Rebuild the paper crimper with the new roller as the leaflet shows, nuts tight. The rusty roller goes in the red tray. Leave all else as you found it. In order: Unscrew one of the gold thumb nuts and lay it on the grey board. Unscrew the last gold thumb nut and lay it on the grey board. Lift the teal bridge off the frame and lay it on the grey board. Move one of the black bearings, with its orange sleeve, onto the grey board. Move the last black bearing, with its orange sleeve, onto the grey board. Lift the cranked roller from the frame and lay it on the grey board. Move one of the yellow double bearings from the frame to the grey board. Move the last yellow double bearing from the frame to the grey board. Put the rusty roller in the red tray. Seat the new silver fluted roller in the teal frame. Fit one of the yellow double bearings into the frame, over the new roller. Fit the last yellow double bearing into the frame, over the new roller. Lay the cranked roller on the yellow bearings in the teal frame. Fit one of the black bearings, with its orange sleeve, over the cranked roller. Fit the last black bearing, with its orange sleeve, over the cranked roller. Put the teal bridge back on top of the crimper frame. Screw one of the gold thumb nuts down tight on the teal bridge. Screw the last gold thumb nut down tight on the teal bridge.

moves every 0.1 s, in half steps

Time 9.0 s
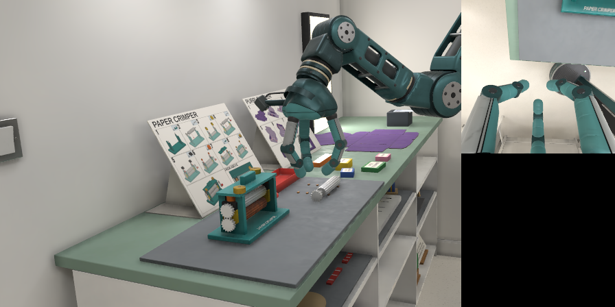C511 R536549467500600500582500558036t500473653i522513653m478513653e605523497

B547500500
B537500500
B526500500
B514500500
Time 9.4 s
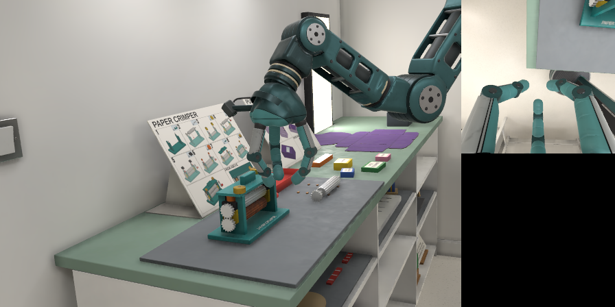C511 R523549457500600500582500558036t500473653i522513653m478513653e592523487

B505500496
B500500487
B499500474
B499500460
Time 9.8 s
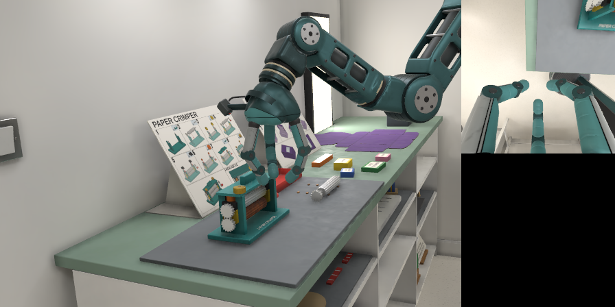C511 R521548461500600500584500555036t500473653i522513653m478513653e590523489

R498502502 B500500448
R495502503500502500500 B500500438
B500500431
B500500425
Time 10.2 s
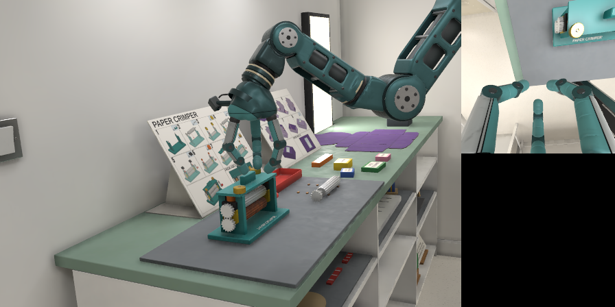C511 R513549485500600500592500539036t500473653i522513653m478513653e587523500

B500500420
B500500418
B500500420
B500500424
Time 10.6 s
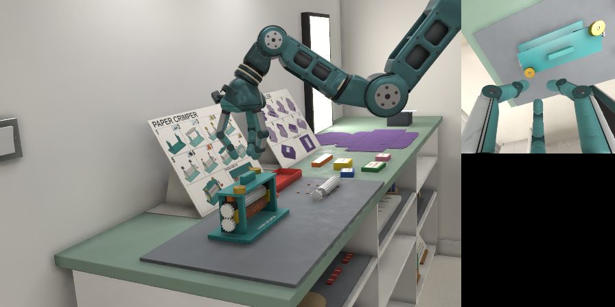C511 R510549519500600500598500517036t500473653i522513653m478513653e585523517

B500500430
B500500436
B500500447
B500500458
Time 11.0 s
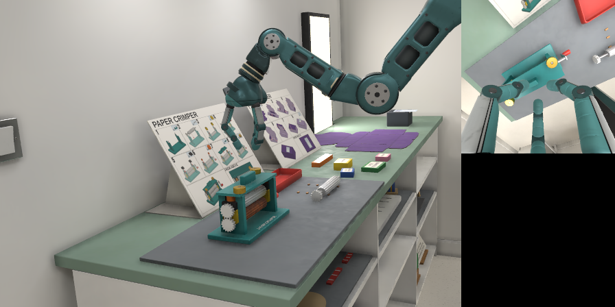C511 R513549546500600500600500499036t500473653i522513653m478513653e586523530

R500500498 B500500471
R499500496 B500500484
R499500494
R499500496
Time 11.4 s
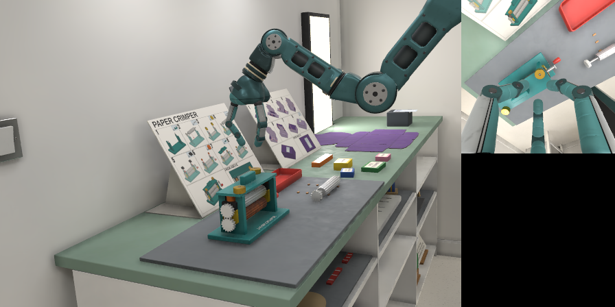C511 R514549554500600500600500493036t500473653i522513653m478513653e587523534

hold
hold
R500500500500498500500
hold
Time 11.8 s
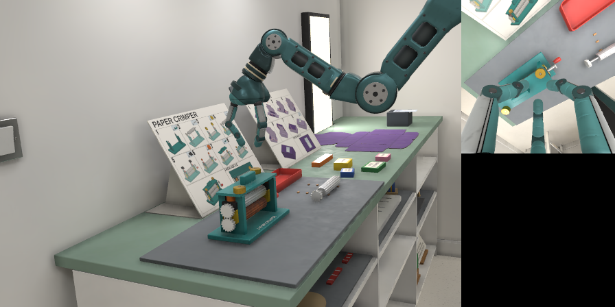C511 R514549553500600500600500494036t500473653i522513653m478513653e587523534

hold
R500508500
R502518502
R501530506
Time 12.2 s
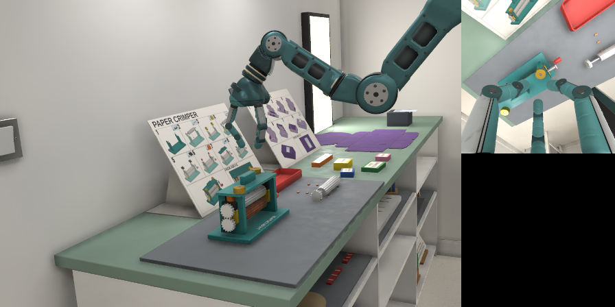C511 R514550553500600500600500494036t500473653i522513653m478513653e588523533

R501536508500502500500
R503540509
R503538507
R501530506
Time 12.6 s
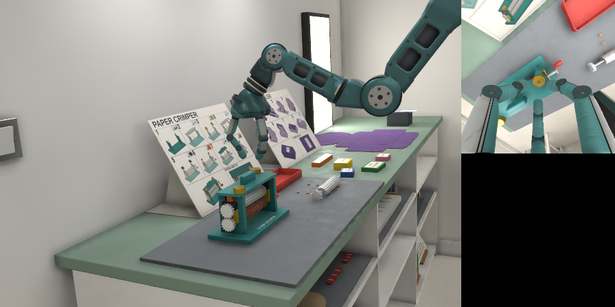C511 R515558555500600500600500493036t500473653i522513653m478513653e590525533

R499520504
R500510502
R500504500
hold
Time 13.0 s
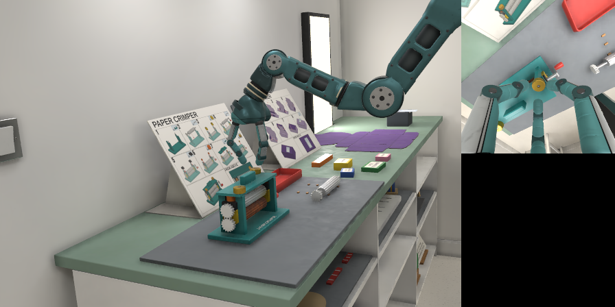C511 R515561555500600500600500493036t500473653i522513653m478513653e591525533

hold
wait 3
R502506500500502500500t500501500
R502514498
R502522498500502500500
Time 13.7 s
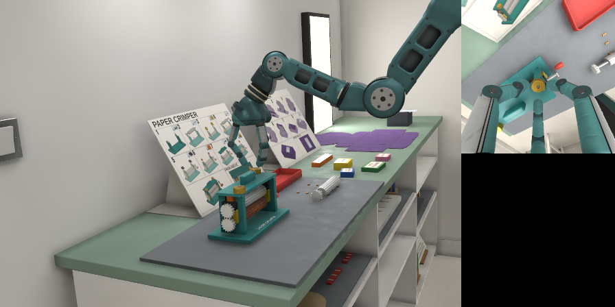C511 R515562555500600500600500492035t500474653i522513653m478513653e591526533

R500524500
R500522500
R500516500
R500508500
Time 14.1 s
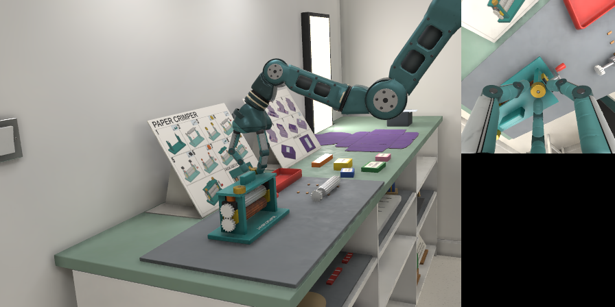C511 R515566555500600500600500492035t500474653i522513653m478513653e592527532

hold
hold
hold
Rt500506500i495497500m505497500
R500500500500498500500
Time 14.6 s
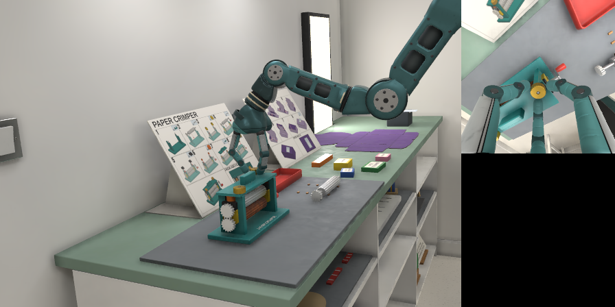C511 R515567555500600500600500492033t500475653i522513653m478513653e593527532

Rt500506500
R500500500500492500500t500505500i495497500m505497500
R500502500500454500500t500510495i488493494m511493494
R502502500500414500500t500518490i477487486m523487486
